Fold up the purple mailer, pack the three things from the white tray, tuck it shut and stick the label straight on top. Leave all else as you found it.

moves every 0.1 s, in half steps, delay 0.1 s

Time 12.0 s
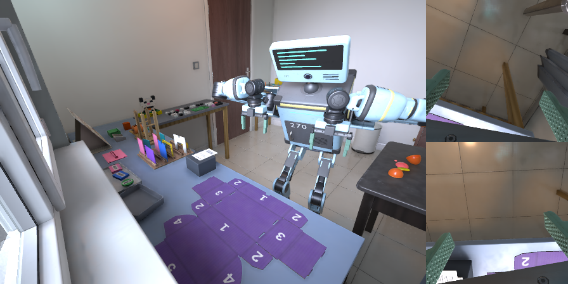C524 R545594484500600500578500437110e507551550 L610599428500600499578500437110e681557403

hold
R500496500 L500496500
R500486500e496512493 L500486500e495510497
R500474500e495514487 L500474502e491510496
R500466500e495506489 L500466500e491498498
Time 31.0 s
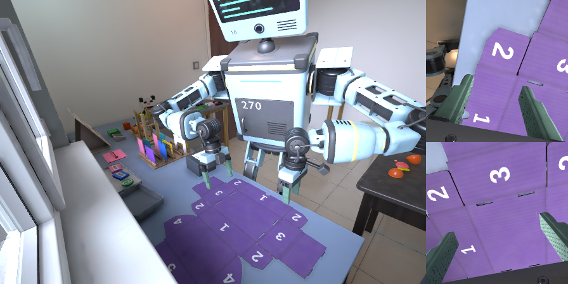C524 R499618408514598484577499564100e437560473 L560620388501600500428501431056e633554367

R540540420485500489500 L513548596502496498500
R540540420485500489500 L513546596502496500500
R540540420485500489500 L511546590502496500500e475548518
R540540420485500489500 L508546556500498500500
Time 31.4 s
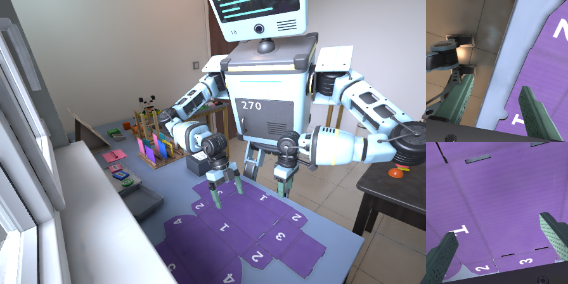C524 R507627391522594475577499564100e445567465 L562630409501600502430502429056e629564370

R537540424486500491500 L502542520
R522548452490502494500 L500526502
R508550480
R500536498
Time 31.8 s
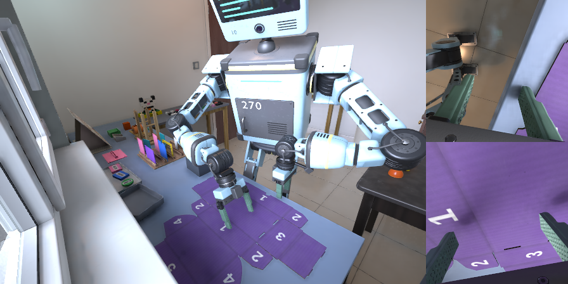C524 R514636379527591468577500564100e455573459 L563637413501600501430502428056e626570373

R498514500500500500500
hold
hold
R501514504 L487504488
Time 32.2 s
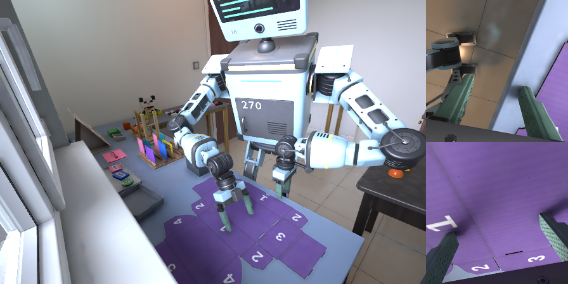C524 R514637378527590467577500563099e456574459 L563637413501600501430501428056e627570373

L477500478504500499500
R503514503 L477494478512500510500
L489486488521502520500
L493480487522512524500
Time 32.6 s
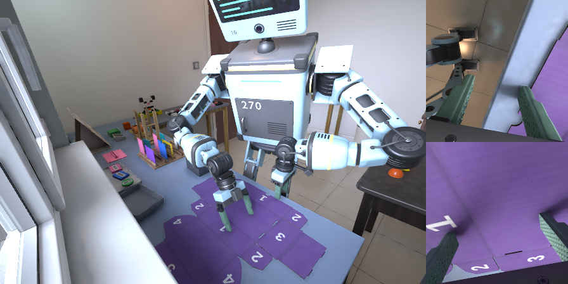C524 R513637378527590467577500563100e456574459 L561636411498600508430504429054e627569372

L496476482515522523500
R501514504 L494474481506524527500
R500516502 L487472478499522531500
L473466471491514535500
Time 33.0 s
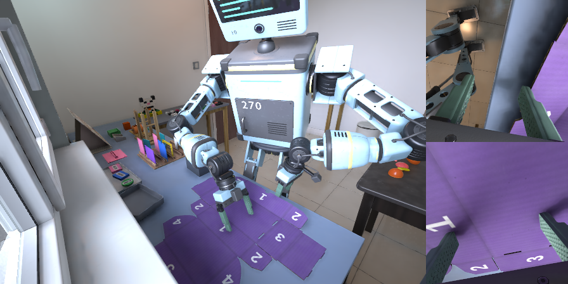C524 R513637378527590466578500563099e456574459 L561632409483597519420497440055e639563373

L459464462488504537500
L443470453491496535500
R503516503 L431480447500490527500
L428492444509490514500e468496484
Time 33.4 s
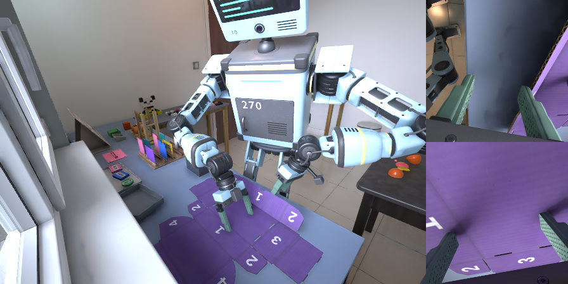C524 R513637378527590467577500563100e456574459 L553625403461591514422476442055e646560374

L433504447517496502500
L442514451519498492500
L452514459517498484500
R502514502 L469488470515498482500
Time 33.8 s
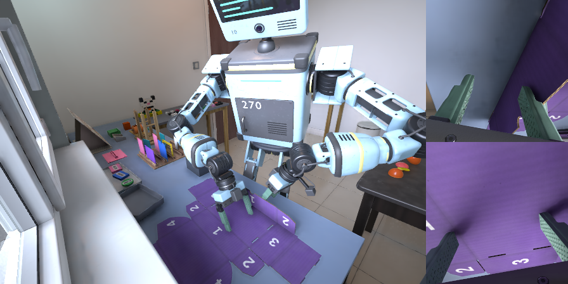C524 R513637378527590467577500563100e456574459 L540626393461589523424483437055e637559370

L484446483513500485500
L504434499510500488500
L522456518508500490500
L525506519505500495500
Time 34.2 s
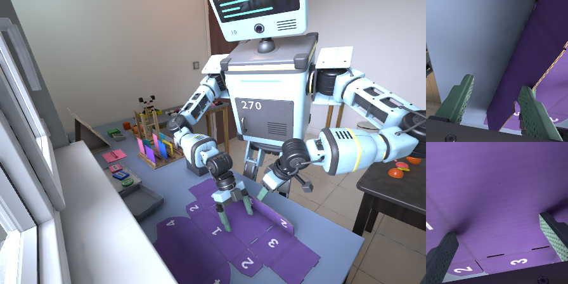C524 R513637378527590467578500563099e456574459 L539618392472591531423498436056e630556367

L515548511502500500468
L510568506e497524507
L507580505504500491460
R497502497500500500500 L497502495500500500510
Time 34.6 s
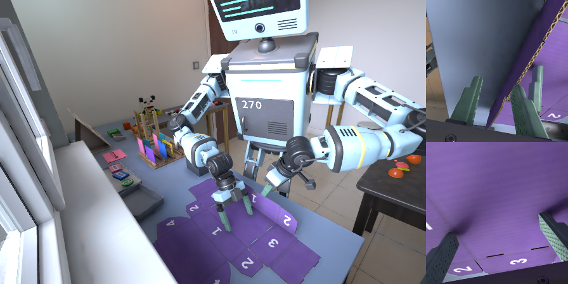C524 R513637378527590466578500563099e457574459 L542618394469590530423495436027e633556368

hold
L488498490500500500500
hold
hold
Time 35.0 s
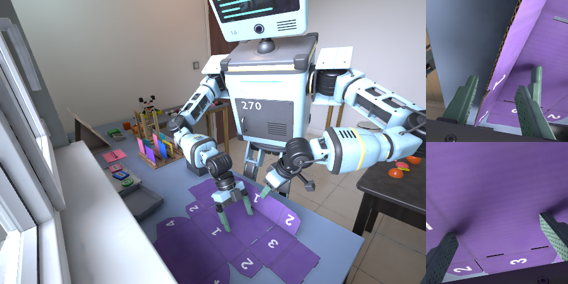C524 R513637378527590466578500563100e456574459 L540618393468590530423495436046e633556368

R500504500
R498500498 L507498503496502501510
R488490492 L526498515487508505500
R477484487 L544500523477514507500
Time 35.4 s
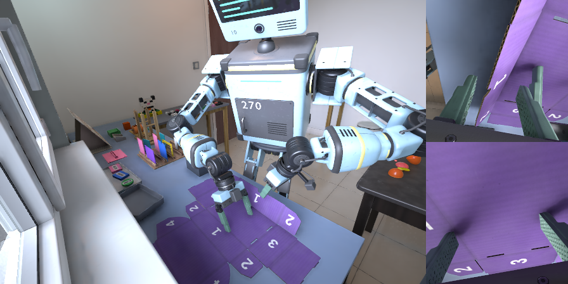C524 R512637378527590467578500563100e456574459 L541618393468590528422492437056e633556368

R471490482502504500500 L553500527473516508500
R471508482502508502500 L546508525475514507500
R485526489 L528538516
R495536497500502500500 L508558507496502501500
